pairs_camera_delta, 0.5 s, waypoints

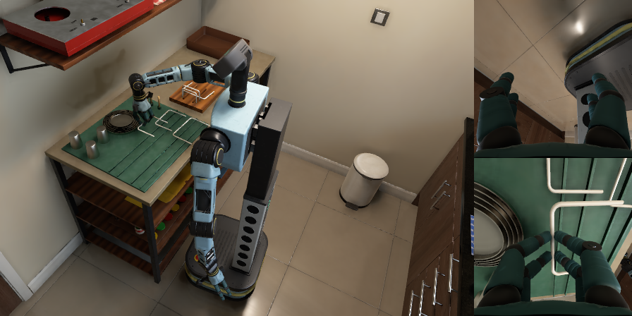R -465 -184 1784, 0 75 66, 91 28 -32, 0, tips 18 -8 130, 19 8 131, -19 8 131, -19 -8 130. L -80 610 1700, 22 71 66, -45 -53 72, 112, tips 19 66 131, 19 -66 131, -19 -66 131, -19 66 131. Base. Camera 2128, 10 -69 -72

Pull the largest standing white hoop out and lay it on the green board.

R: position x=-8 y=+37 z=+31 rotation rx=+1.0 ry=+3.8 rz=+0.1 grip=-1 thumb thumb_x=+0 thumb_y=+11 thumb_z=-4 index index_x=+0 index_y=-16 index_z=-8 middle middle_x=+0 middle_y=-17 middle_z=-9 ring ring_x=+0 ring_y=+17 ring_z=-9 | L: position x=+0 y=+0 z=+0 | base forward=+0 left=+0 turn_left=+0.0
